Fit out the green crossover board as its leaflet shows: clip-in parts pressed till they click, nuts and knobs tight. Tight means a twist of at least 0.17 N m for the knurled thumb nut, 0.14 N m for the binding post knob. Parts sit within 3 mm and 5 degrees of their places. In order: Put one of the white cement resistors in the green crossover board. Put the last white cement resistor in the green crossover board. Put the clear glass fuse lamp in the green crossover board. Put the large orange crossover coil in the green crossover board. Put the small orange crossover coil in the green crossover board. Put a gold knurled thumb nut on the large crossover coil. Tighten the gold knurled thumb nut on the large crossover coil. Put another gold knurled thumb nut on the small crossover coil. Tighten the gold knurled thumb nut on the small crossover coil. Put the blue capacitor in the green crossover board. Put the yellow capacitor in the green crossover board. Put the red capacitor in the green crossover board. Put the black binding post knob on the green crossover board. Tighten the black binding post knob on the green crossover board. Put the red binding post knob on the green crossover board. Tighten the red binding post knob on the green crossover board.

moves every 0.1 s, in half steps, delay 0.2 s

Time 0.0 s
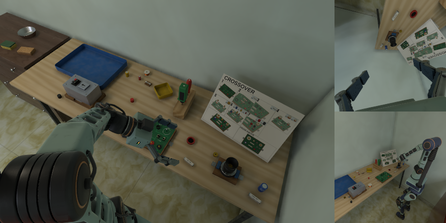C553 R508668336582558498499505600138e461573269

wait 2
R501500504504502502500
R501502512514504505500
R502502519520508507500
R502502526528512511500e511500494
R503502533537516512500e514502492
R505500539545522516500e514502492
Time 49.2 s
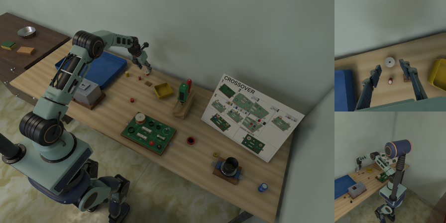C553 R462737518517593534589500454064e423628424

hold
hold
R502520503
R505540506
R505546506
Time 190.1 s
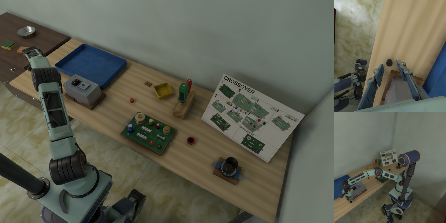C553 R327739464501600500495500600046e380648397

R500538497
R500528500
R502516499
R502506499
hold
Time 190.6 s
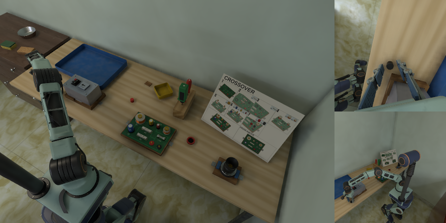C553 R327747464501600500495500600046e380650398

R498498501500500500460
R500500500500500500460
R499500498500500500460
R500500500500500500462
hold
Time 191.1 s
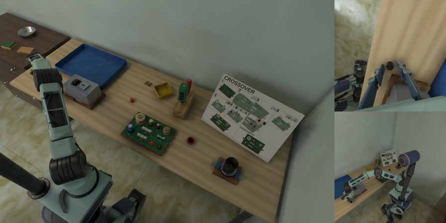C553 R328747463501600500495500600032e379650398

hold
R500498500
R500484500
R500466500
R500454500
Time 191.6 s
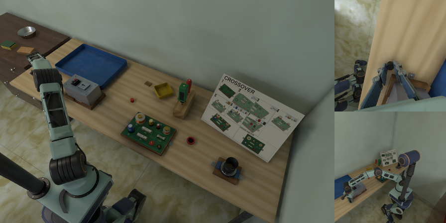C553 R328747463501600500495500600023e380650398

R500454500
R500472500
R500492500
hold
hold
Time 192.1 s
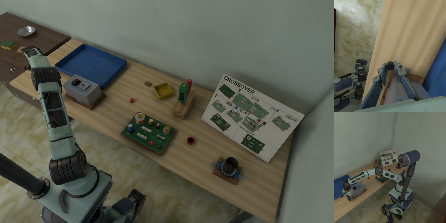C553 R328737464501600500495500600023e380646396

hold
hold
R494476499499506508500
R492450496499512516500
R502426493501516522500
R516416488502520526500
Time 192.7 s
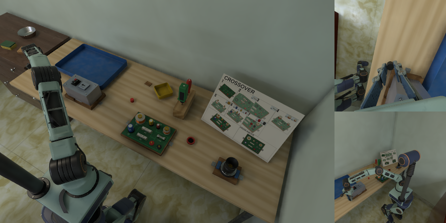C553 R327732463495600500499500600023e383643395

R544416481501522527500
R569430475501520527500
R586450471501520524500
R595468469503520520500
R597482468502520516500
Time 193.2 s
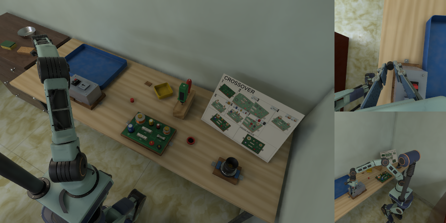C553 R338713459474596505517499599023e400626386

R600488466503520513500
R602494465501518512500
R600500466500516507500
R598504467501516504500
R599506464500518503500
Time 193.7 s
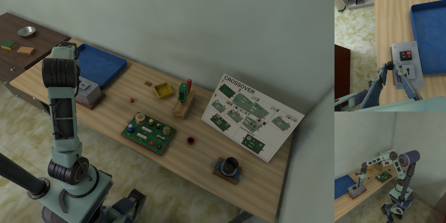C553 R368709449462591516537499593023e420609362

R597508463498518501500
R598512460499516498500
R598514460496514495500
R599514459495514494500
R597514458495514494500
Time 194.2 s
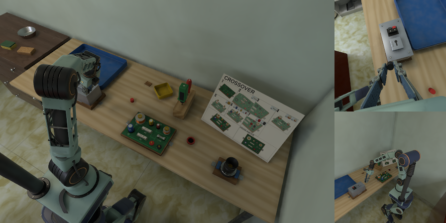C553 R393712440464591522551499586023e423605350

R594514455495514494500
R595514452494514492500
R593516451491514492500
R592516449491514492500
R594516448491514489500
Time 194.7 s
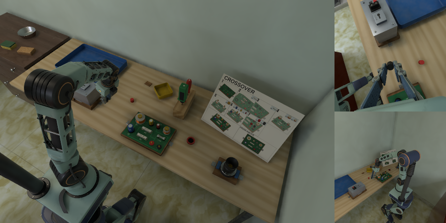C553 R422716427473594522563500578023e423602341

R590516443491514489500
R587516443490512490500
R588514440490512490500
R585514437488512491500
R584516435487512490500
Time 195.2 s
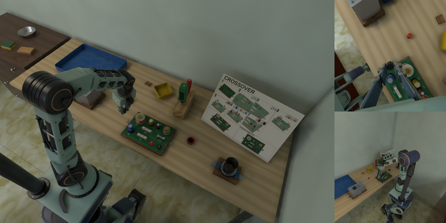C553 R448721412483597517572500569023e424602337

R583518434489510489500
R581518432490510490500
R579516429488510491500
R577518430488510491500
R575522427488510491500
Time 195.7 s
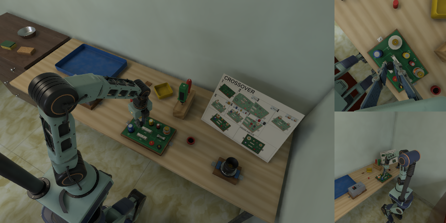C553 R471725394493599509579500561023e429603336

R569524429488510491500
R560526436490508493500
R543526454494504495500
R526526472498502497500
R512516486
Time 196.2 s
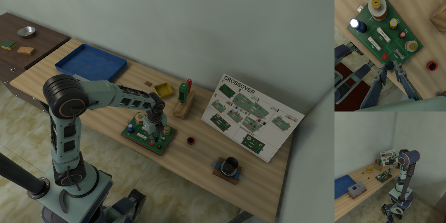C553 R488732377499600501584501555023e436605336

R504506495499500498500
hold
hold
R500506503500500497500
R499514506
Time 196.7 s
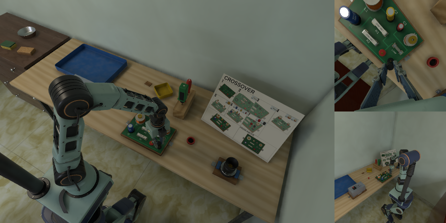C553 R490734375500600500584500555023e437605337

R501514504500500497500
R501512502
R500508500
R500508500
R500508500
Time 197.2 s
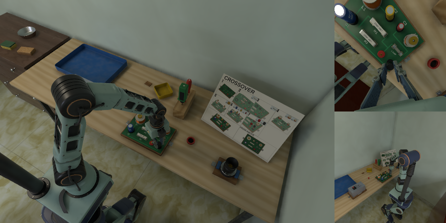C553 R490737375502600500584498555023e438606338

R500510500
R500510500
R500508500
hold
hold
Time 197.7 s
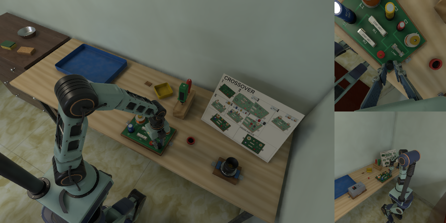C553 R490740375502600500584498555023e440607339

R500502500501512502500
R500502500501526504500
R500502500500548503500
R498500501500572500500
R498500501500592500500
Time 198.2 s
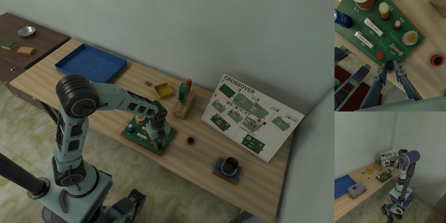C553 R490740375500600500593500537023e440607339

R498500501500602500500
R498500501500606500500
R498500501502606499500
R498500501502606499500
R498500501500604500500
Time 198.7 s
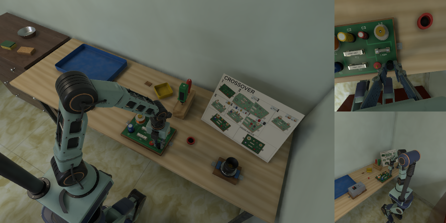C553 R490740375500600500583500445023e438607343

R498500501500606500500
R498500501499608498500
R498500501499608498500
R500500500499606498500
R500500500500606500500
